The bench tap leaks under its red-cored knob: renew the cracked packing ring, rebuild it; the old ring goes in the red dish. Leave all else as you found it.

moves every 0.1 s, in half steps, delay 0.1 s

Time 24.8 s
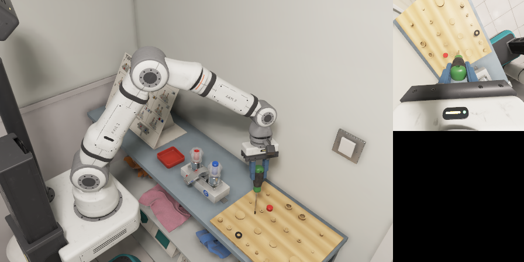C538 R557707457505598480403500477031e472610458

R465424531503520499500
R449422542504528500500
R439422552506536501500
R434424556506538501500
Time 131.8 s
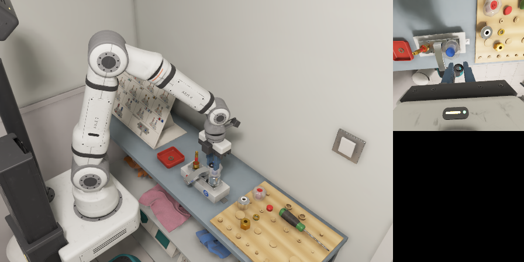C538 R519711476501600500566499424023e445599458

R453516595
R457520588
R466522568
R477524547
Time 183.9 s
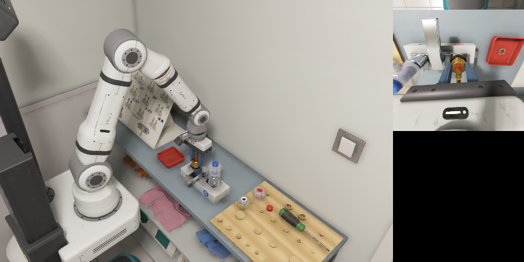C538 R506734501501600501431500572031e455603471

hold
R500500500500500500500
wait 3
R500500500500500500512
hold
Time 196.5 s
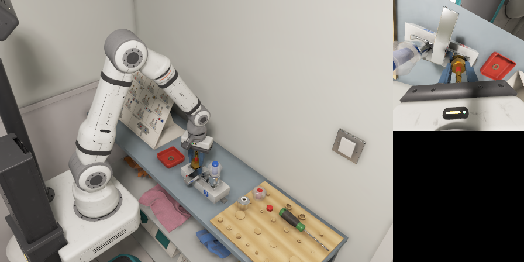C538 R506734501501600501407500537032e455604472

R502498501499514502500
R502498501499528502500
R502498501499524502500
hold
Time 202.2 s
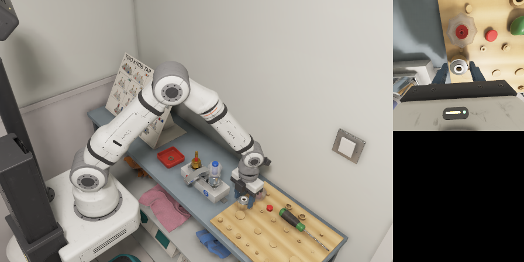C538 R549746462500600500567500425053e486620457

hold
R500498500500500500460
R500498500500500500460
R500500500500500500460
R498500499500500500460
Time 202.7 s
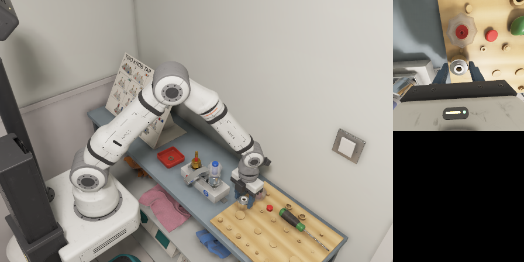C538 R549746463500600500567500425046e486620457

R498500499500500500490
R500500500500500500490
R500500500500500500490
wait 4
R500492500
R500480500
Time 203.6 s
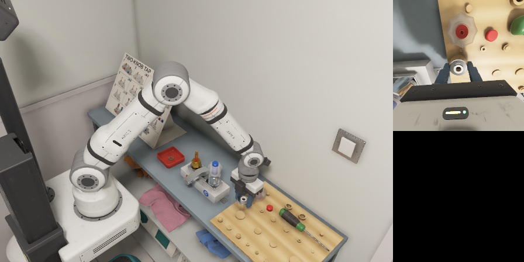C538 R549746462500600500567500425043e486620457

R499458502
R494440506500502500500
R484422516500504500500
R471410525500506500500
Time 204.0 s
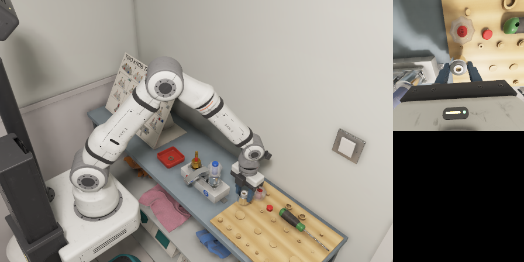C538 R549737463500600500566500425043e482616457

R460404537500508500500
R451404543500512500500
R445410549499514502500
R442416554499514502500
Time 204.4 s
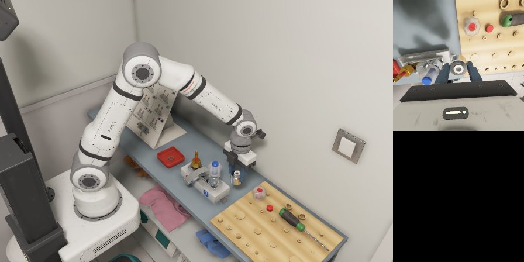C538 R540718471501600500561499421043e467607459

R434436561501514503500
R425456567502516501500
R419482573500520500500
R415498577500520500500
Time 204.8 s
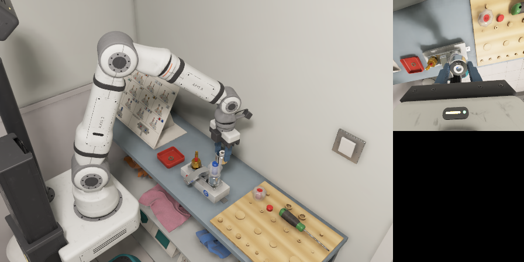C538 R528707481500600500553500415043e451601460

R418514575501520503500
R425522567502518501500
R441528553502514501500
R459528538500508500500
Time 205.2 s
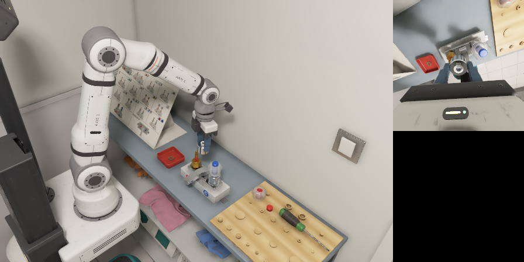C538 R510709497500600499540499408043e443599463

R479522520
R493516508502502501500
hold
hold
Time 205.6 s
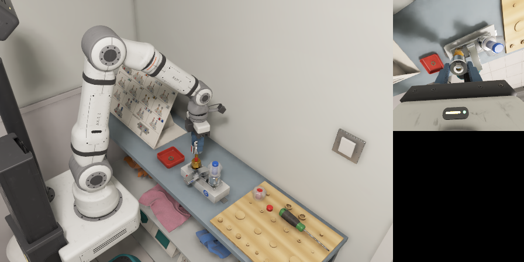C538 R506713501500600500537500407043e442599464

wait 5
R500506500
R500514500
R500526500
R498534499500496500500
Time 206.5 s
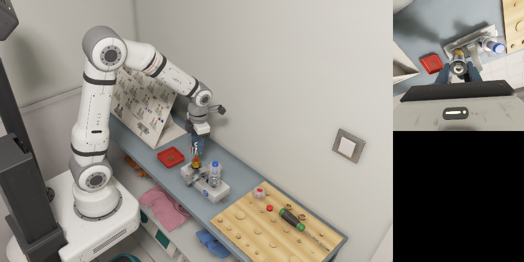C538 R506714501500600500537500407043e443599465

R498540499500486500500
R498538499500478500500
R500534500500468500500
R500530500500462500500
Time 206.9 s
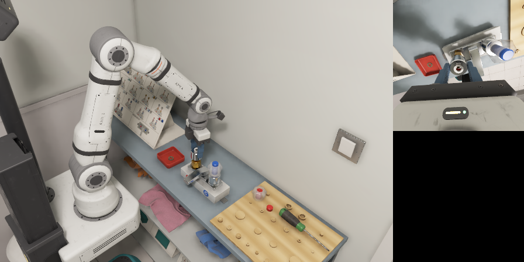C538 R506721501500600500543500410043e447600467

R498532499500466500500
R500534500500474500500
R500532500500484500500
R500528500
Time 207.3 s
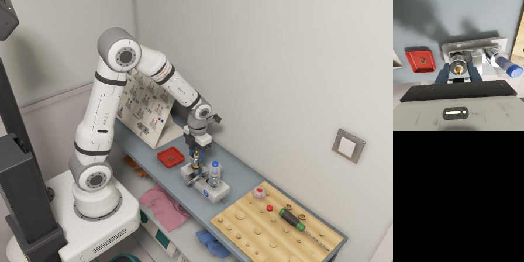C538 R506729501500600500564500423043e452602470

R498520499
R498510499
R500504500
hold
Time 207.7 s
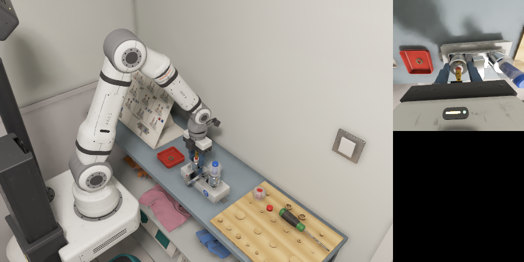C538 R506733501500600500566500425043e454603471

hold
R500500500
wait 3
R500500500500500500510
R500500500500500500509
hold
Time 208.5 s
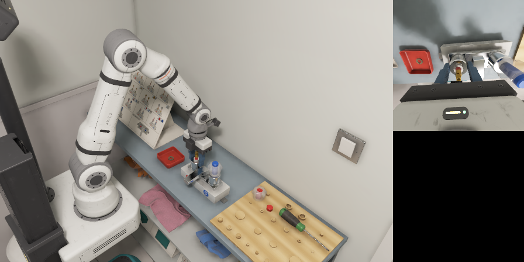C538 R506733501500600500566500425043e454603471

hold
hold
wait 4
R500490500
R500476500
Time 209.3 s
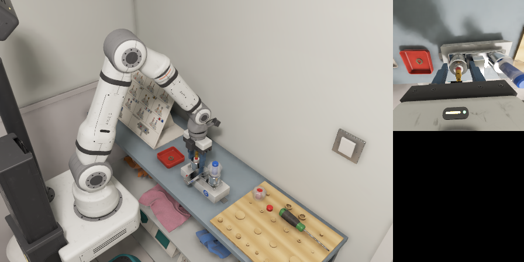C538 R506733501500600500566500425052e454603471

R500452500
R504432498500498500500
R520420491500496500500
R536424482500492500514
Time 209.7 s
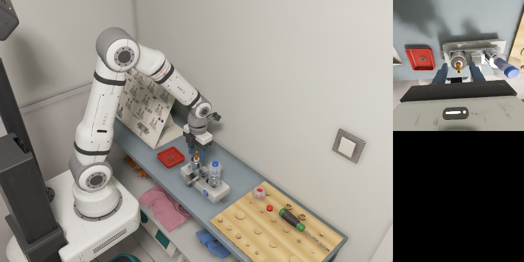C538 R506726501500600500566500425052e449601468

R561444471500488500500
R581466462500484500500
R595486454500482500500
R600500450500482500500
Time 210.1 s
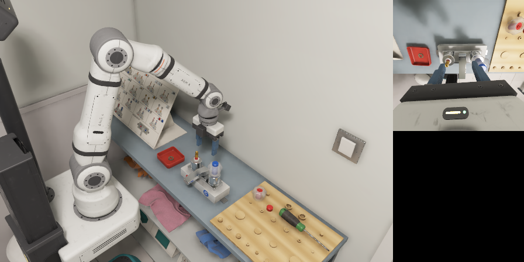C538 R517712496500600500572500431066e448600465

R599516452500482500500
R596532452498482499500
R591548456498482499500
R586558458498484499500
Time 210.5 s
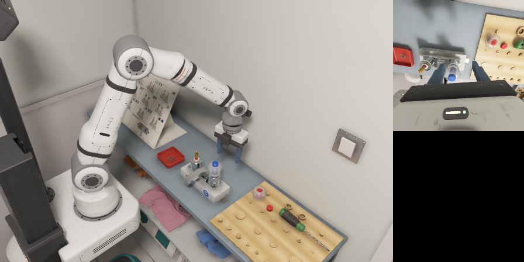C538 R537714486499600500581501441066e463606464

R585564460501484498500
R582568460501484498500
R575564463501486498500
R563556468498488499500
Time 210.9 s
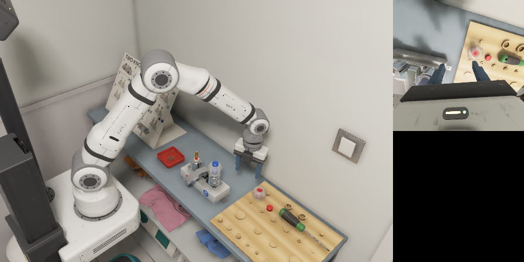C538 R552725479499600500586501449066e480616463

R546538478499492497500
R529524487499494497500
R513510494
hold
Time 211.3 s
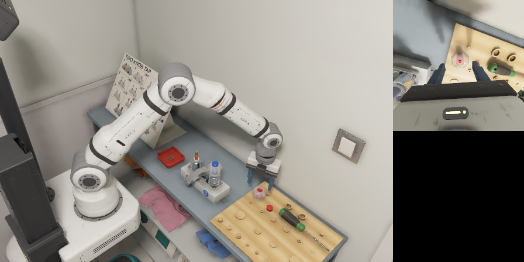C538 R565735473500600500590500456066e489624462

R500500500500500500500
hold
hold
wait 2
R500506500
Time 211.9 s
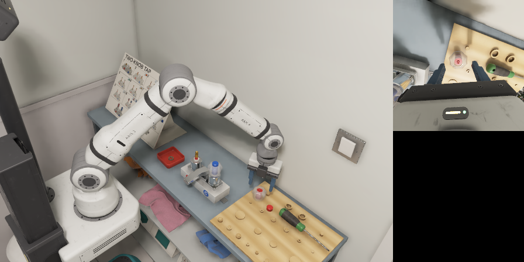C538 R565736472500600500590500457066e490624462

R500514500
R500528500
R498538499
R498542499
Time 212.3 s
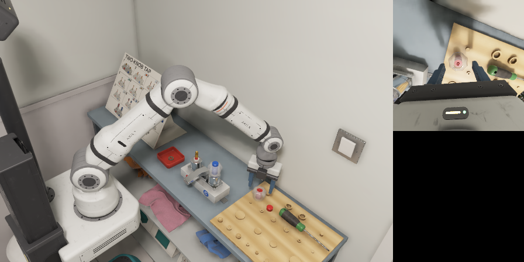C538 R565740472500600500590500457066e491625462

R500538500
R500524500
R500514500
hold
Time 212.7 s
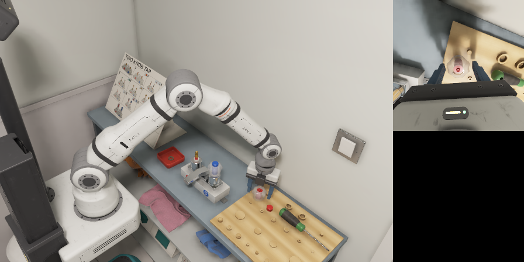C538 R565746472500600500590500457066e494629462

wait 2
R500498500500500500460
R500500500500500500460
R500500500500500500460
hold
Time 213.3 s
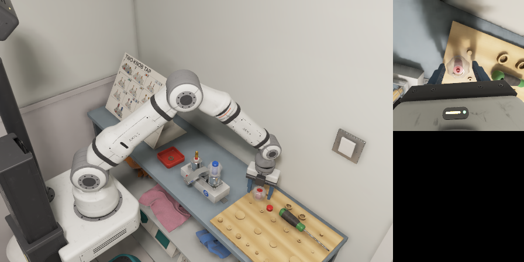C538 R565747472500600500590500457066e495629463

R500498500500500500460
R500498500500500500490
R500498500500500500490
R500500500500500500490
hold
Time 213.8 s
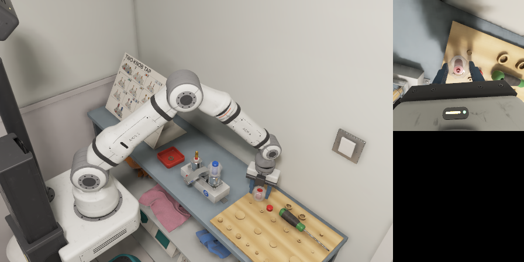C538 R565747472500600500590500457050e495629463

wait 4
R500488500
R497474501
R493452503
R487434506
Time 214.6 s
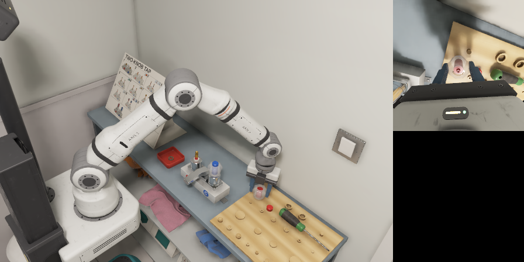C538 R565744473500600500590500457050e494628462

R470420515
R451418524
R432418532
R425418537
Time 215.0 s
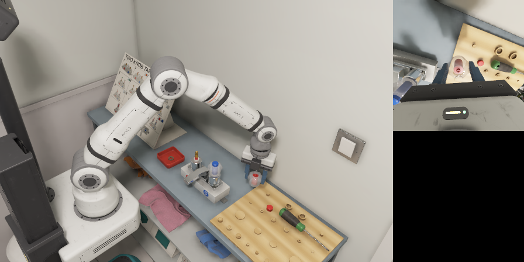C538 R558728476500600500590499457050e484619463

R419420538
R417422541
R412434543
R408448545
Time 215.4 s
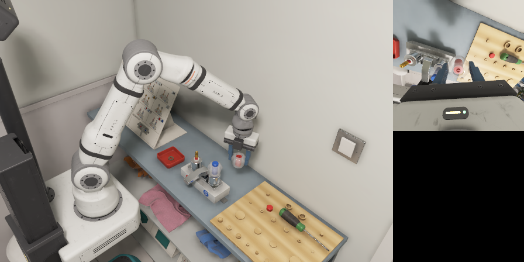C538 R544714483500600500590499457050e467607464

R401470548
R396488550
R395506551
R401518548
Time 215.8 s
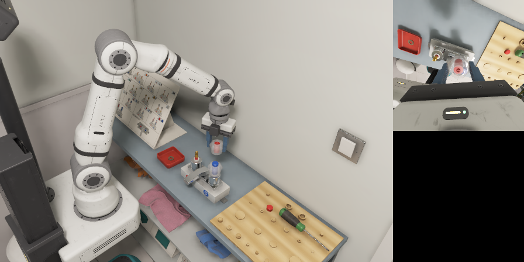C538 R521707494500600499590499457050e450601464

R421526539
R444530527
R470524515
R487516506
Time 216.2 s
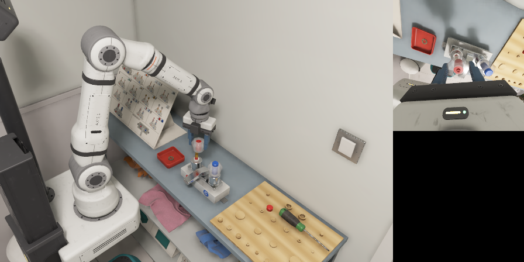C538 R508712500500600500590500457050e442599464

hold
R500502500
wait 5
R500502500
R500508500
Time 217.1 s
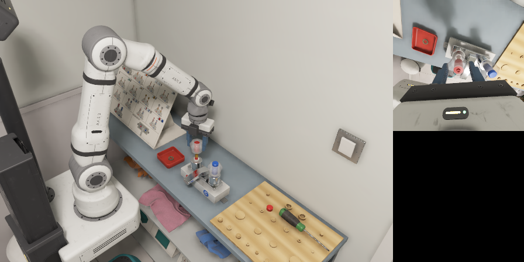C538 R506714501500600500590500457050e443599465

R500516500
R500524500
R500528500
R500528500
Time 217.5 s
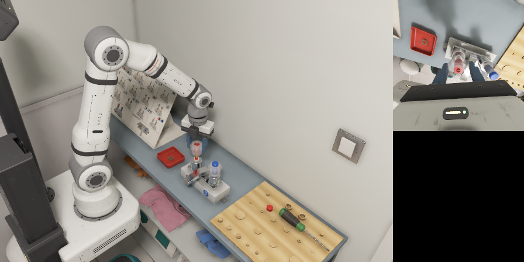C538 R506717501500600500590500457050e444599466

R500522500
R502516501
R502510501
R502506501
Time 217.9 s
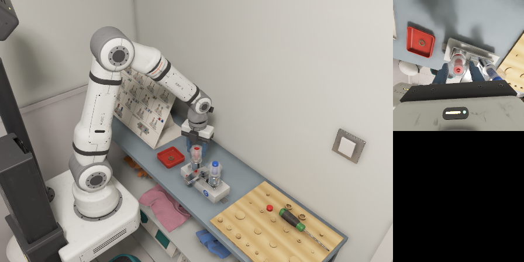C538 R506722501500600500590500457050e447600467

R500504500
hold
hold
R500500500
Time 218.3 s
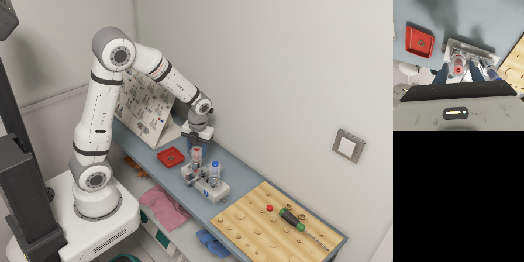C538 R506723501500600500590500457050e448601468

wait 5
R500500500
R500502500
R500506500
R498506499
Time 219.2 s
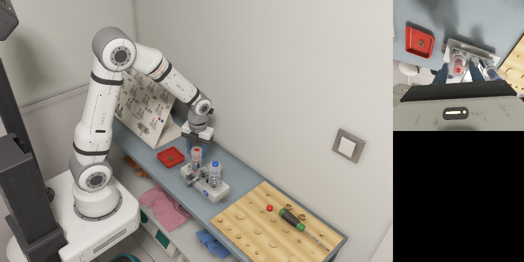C538 R506723501500600500590500457050e448601468

R499506497
hold
R500502500
hold
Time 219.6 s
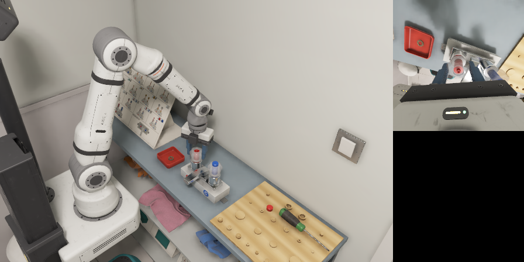C538 R506724501500600500590500457050e449601468

hold
hold
R500504500500500500516
hold
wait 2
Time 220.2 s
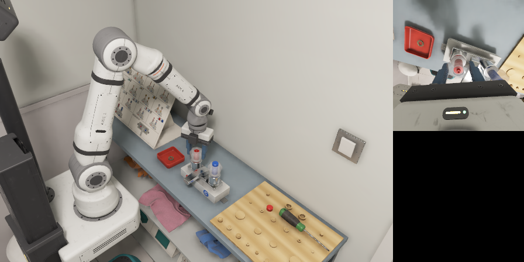C538 R506724501500600500590500457053e449601468

hold
R500498500
hold
hold
hold
